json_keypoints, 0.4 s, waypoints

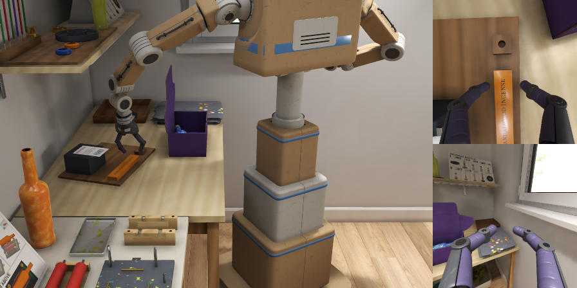R 377 -226 342, 82 57 2, 57 -82 0, 28, tips 0 -23 146, 0 22 147. L 289 550 58, 18 -17 -97, -69 -72 0, 54, tips 0 36 146, 0 -35 147. Base. Camera -1385 1072 833, 81 -44 -40, -48 -88 -1
{"right": {"points": [278.4, -295.2, 339.0, 363.0, -206.8, 341.7, 390.5, -246.1, 341.8], "thumb": [0.0, -22.6, 146.0], "index": [0.0, 22.0, 146.6]}, "left": {"points": [267.8, 570.5, 174.4, 263.2, 523.0, 58.2, 314.4, 576.3, 57.9], "thumb": [0.0, 35.8, 146.1], "index": [0.0, -34.8, 146.8]}, "base": [0.0, 0.0, 0.000]}

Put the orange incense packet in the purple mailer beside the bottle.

{"right": {"points": [278.8, -295.1, 338.9, 363.4, -206.8, 341.7, 390.9, -246.0, 341.7], "thumb": [0.0, -22.8, 146.0], "index": [0.0, 22.2, 147.0]}, "left": {"points": [269.8, 573.9, 147.1, 265.3, 527.0, 30.7, 316.4, 580.4, 30.7], "thumb": [0.0, 35.5, 146.6], "index": [0.0, -35.1, 146.9]}, "base": [0.1, -0.2, -0.001]}
